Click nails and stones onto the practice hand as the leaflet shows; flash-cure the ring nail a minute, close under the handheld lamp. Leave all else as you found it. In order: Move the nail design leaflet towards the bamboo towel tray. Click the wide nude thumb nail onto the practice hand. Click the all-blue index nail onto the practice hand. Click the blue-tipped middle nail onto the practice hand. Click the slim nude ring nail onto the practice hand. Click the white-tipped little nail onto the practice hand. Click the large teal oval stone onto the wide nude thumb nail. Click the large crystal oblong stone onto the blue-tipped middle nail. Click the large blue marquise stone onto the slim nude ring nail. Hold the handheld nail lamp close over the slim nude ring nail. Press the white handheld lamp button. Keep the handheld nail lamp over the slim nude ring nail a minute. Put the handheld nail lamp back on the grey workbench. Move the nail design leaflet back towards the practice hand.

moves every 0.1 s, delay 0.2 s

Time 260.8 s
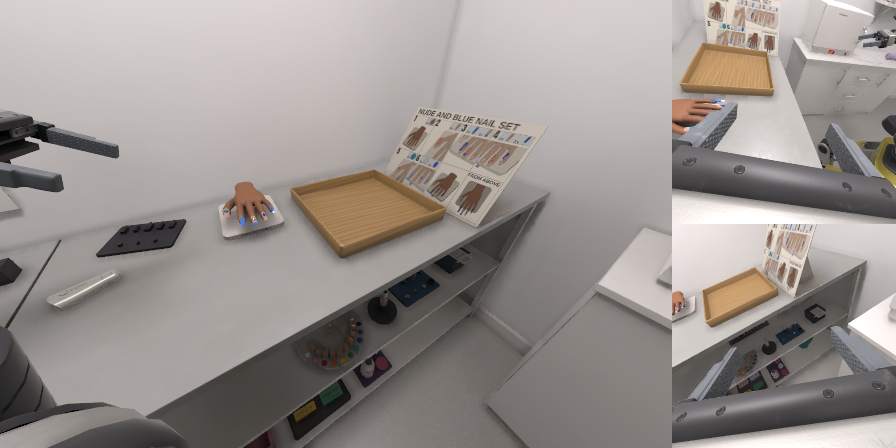C535 R604537275488542590599500513110e609570177 L418527324590538523525500403110e379522245 E526535

B500500426
R500500501 B500500430
B500500435
L499500500 B500500441
B500500447
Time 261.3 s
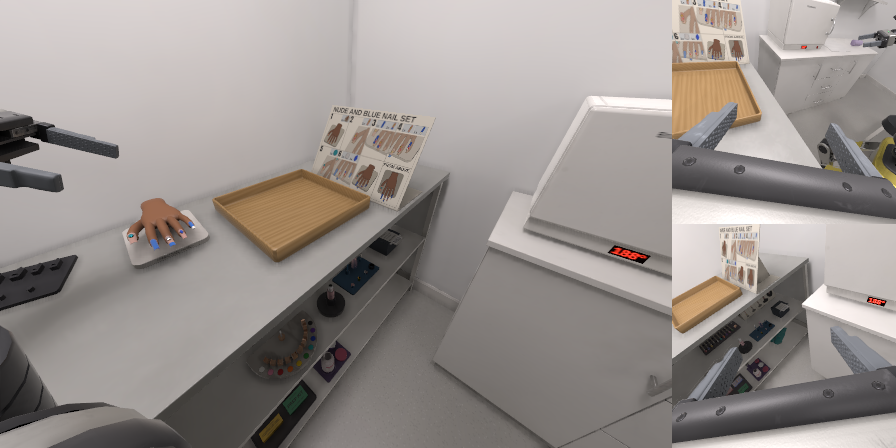C535 R604537276488542590599500513110e609570178 L418527324590538523525500403110e379522245 E526535

B500500454
B500500461
R499500501 B500500469
B500500477
L499500499 B500500485
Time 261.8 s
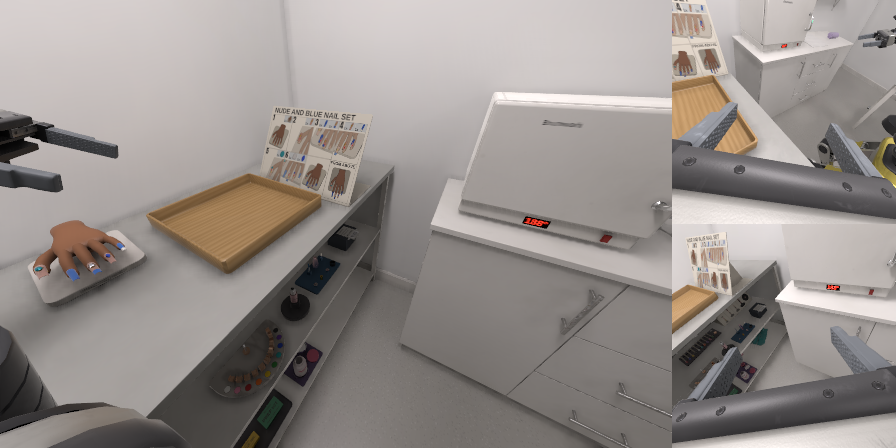C535 R604537276489542590599500513110e610570179 L418527324590538523525500403110e378522243 E526535

B500500493
B507500499
B522500500
B537500500
R501502503 B546500500
